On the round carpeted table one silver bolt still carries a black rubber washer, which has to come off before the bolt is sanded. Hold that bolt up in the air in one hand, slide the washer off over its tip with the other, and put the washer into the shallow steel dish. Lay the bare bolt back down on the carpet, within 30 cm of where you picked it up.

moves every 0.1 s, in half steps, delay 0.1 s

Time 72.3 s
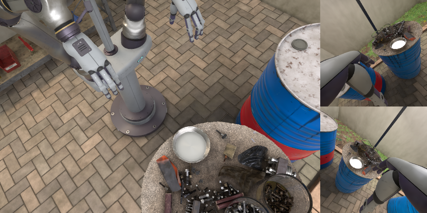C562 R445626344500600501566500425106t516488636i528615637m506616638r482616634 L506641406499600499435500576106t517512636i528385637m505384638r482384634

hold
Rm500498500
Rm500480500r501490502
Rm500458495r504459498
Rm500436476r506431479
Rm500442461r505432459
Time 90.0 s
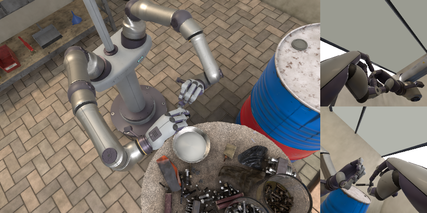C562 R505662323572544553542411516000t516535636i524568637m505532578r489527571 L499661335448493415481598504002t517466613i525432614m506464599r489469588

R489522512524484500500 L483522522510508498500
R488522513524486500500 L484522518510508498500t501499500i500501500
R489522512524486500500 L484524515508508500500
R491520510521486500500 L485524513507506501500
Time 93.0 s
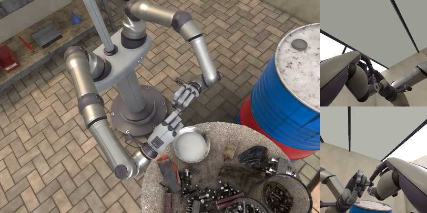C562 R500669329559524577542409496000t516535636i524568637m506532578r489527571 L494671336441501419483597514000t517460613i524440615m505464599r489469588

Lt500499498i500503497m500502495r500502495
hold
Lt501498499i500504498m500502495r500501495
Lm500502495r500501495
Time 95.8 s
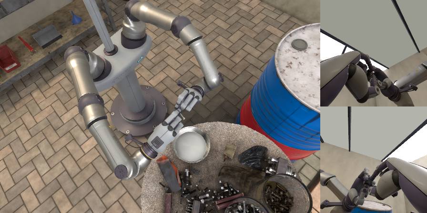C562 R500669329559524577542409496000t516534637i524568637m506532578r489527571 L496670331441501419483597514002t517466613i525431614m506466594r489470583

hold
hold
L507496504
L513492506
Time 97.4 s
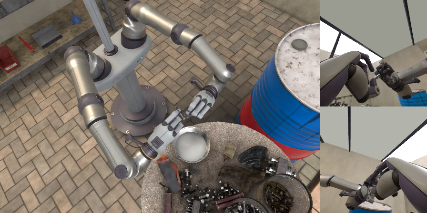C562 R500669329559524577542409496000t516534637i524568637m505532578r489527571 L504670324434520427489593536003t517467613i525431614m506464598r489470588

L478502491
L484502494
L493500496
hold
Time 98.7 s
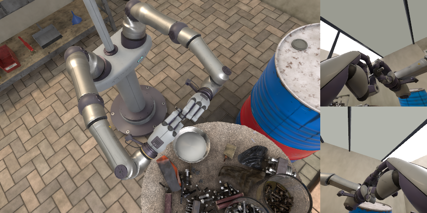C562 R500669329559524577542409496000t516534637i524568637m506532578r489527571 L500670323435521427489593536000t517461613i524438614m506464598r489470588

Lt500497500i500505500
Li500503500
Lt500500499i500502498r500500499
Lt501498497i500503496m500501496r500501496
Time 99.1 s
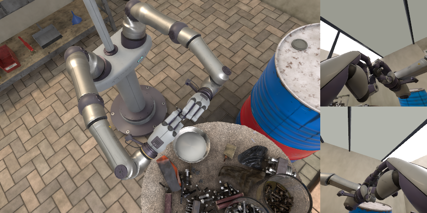C562 R500669329559524577542409496000t516534637i524568637m505532578r489527571 L500670322435521427489593536000t517461613i524441615m506464598r489470588

Lt501496497i500505496m500502495r500502495
Li500504497m500502495r500501495
Lt500496498i499505497m500502495r500501495
Lm500502495r500501495
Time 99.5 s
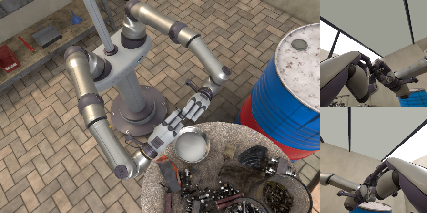C562 R500669329559524577542409496000t516534637i524568637m505532578r489527571 L500670322435521427489593536000t517459612i524441614m505466592r489471582

Lm500502495r500501495
R499500501 Lm500501495r500501495
R497500503t503514495i499488496 Lt501497499m500501495r500501495
R496498504 Lm500501495r500501495
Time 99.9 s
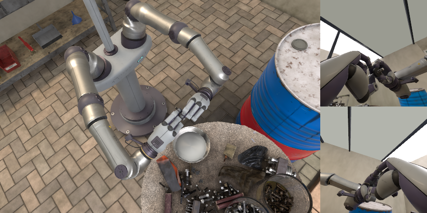C562 R500669329559524577542409496000t516535637i524568637m506532578r489527571 L500670322435521427489593536000t517458612i524441614m505468586r489473576

R495498509 Lm500501495r500500496
R492498515
R490498518 Lm500500497r500499497
R487498520
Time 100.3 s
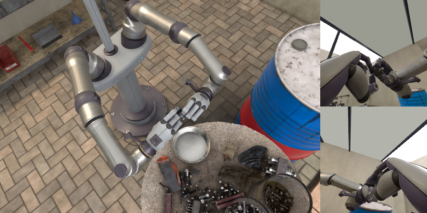C562 R498669331560524577542409496000t517540635i524563636m505532578r489527571 L500670323435521427489593536000t517459612i524441614m506469581r489472572

R484498523t502506499i499495498 Li500506496m500499498
R481496526t498495502i500505502m500500501r500501500
R474494523t498496502i500503502m500500502r500501501
R468492514t498493503i500507503m500504520r500503518
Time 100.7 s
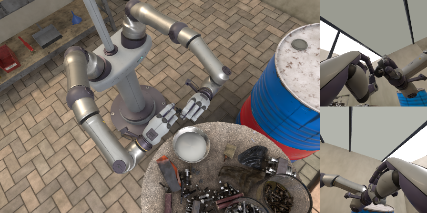C562 R494668337560524577542409496000t517542635i523562636m506532579r489528571 L500670323435521427489593536000t517459613i524442614m505468579r489472570

R476494505t499499502i500502502
Rt500501501i500500501
Rt500505500i500497500
R500500500t499505500i500496500
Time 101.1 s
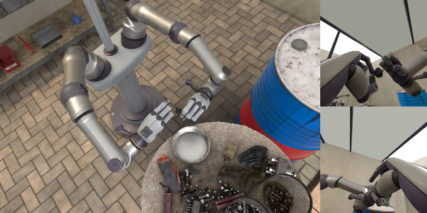C562 R491667337560524577542409496000t518541637i523562638m505536597r489531588 L500670322435521427489593536000t517459613i524442614m505468579r489472570

Rt499505500
Rt499505500i500496501
Rt499502500i500499501
R501500501499506499500t499492499i501508500
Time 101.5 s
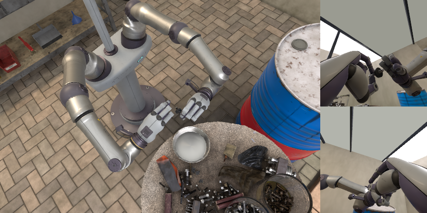C562 R491667337559524577542409496000t518543638i523559639m505536598r489531588 L500670322435521427489593536000t517459613i524442614m506468579r489472570

R504502504496512499500t498486499i501516500
R507504504492518500500t498484499i501516499
R510504504489522501500
R511504502490522499500
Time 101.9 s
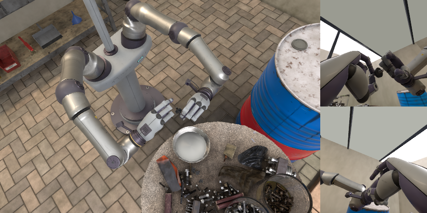C562 R493668338570528565541409496013t516527637i525576638m505536598r489531588 L500670322435521427489593536000t517459613i524442614m505468579r489472570

R513506501490524499500i500501500
R514506496490522499500
R515502492490520499500
R514502488493516499500
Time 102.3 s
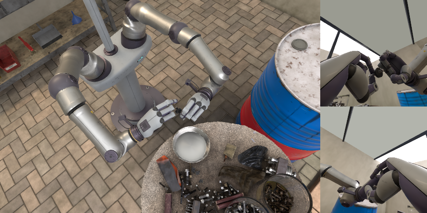C562 R497669336580532551539408496015t516525637i525577638m506536598r489531588 L500670323435521427489593536000t517459613i524442614m506468579r489472570

R511500488497510500500
R509502487
R509500484
R509500484
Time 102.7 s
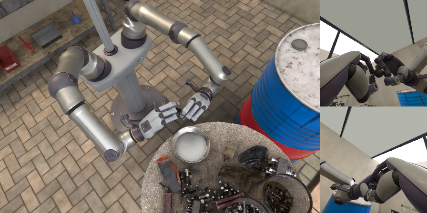C562 R499670333581532549539408495015t516525637i525577638m506536598r489531588 L500670322435521427489593536000t517459613i524442614m505468579r489472570

R509500487
R505500491
hold
R500502500499502499500
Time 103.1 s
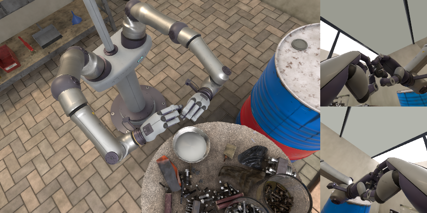C562 R500670331581532549539408495015t516525637i525577638m505536598r489531588 L500670322435521427489593536000t517459613i524442614m506468579r489472570

hold
R500500500500500500500
hold
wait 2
R500502497t500501500
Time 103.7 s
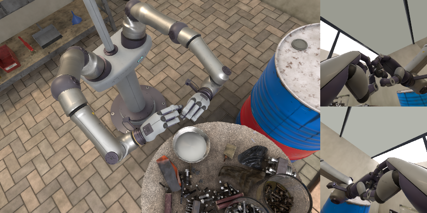C562 R500670331581532548539408496015t516525637i525577638m505536598r489531588 L500670322435521427489593536000t517459613i524442614m505468579r489472570

Rt500505500i499496500
hold
Ri499496500
Rt500503500i499495500
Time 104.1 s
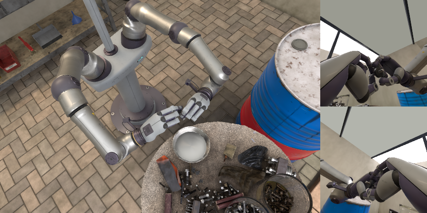C562 R500670331581532548539408495008t516530637i524572638m505536598r489531588 L500670322435521427489593536000t517459613i524442614m506468579r489472570

Rt500503500
Rt500503500i500495500
Rt501500500i500499500
Rt501505499i500494498m500499498r500500498
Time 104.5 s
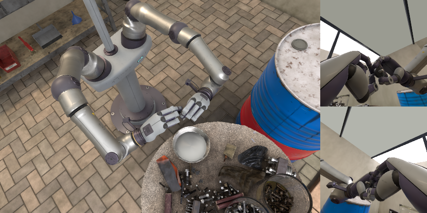C562 R500670331581532548539408495005t516531637i524569639m505536598r489531588 L500670322435521427489593536000t517459613i524442614m506468579r489472570

Rt501511497i499489496m500498495r500498495
Rt501514496i499486495m500498495
Ri499488496m500498495r500499495
Rt502514497i499487496m500498495r500499495
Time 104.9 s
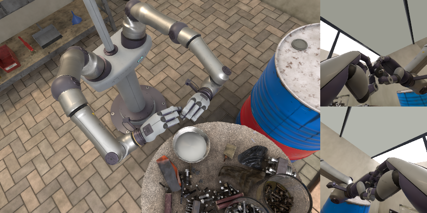C562 R500670331581532548539408495001t515533636i524568638m505534593r489529583 L500670322435521427489593536000t517459613i524442614m506468579r489472570

Rm500498495r500499495
Rm500498495r500499495
Rt503513496m500499495r500499495
R497500503m500499495r500499495
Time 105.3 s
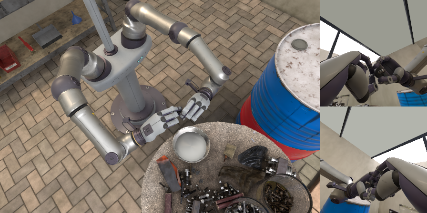C562 R500670331581532548539408495000t515533637i524568638m506532588r489528577 L500670322435521427489593536000t517459613i524442614m506468579r489472570

R496498507t504513496m500499495r500500495
R493498510m500499495r500500496
R493500510
R495500509m500500497r500500498
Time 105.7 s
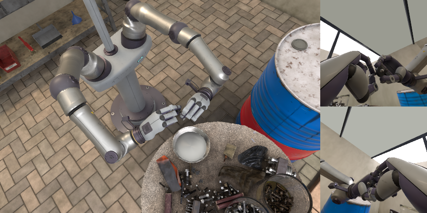C562 R499670333581532548539408495000t516533636i524568638m505531582r489527572 L500670322435521427489593536000t517459613i524442614m505468579r489472570

R495498509
R493498510m500501498
R493500510
R495500509
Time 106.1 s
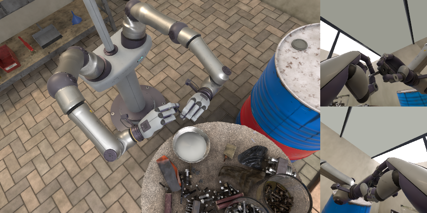C562 R498670335581532548539408495000t516533636i524568638m505532579r489527571 L500670322435521427489593536000t517459613i524442614m505468579r489472570

R495500509
R495498509
R495498509
R496500507
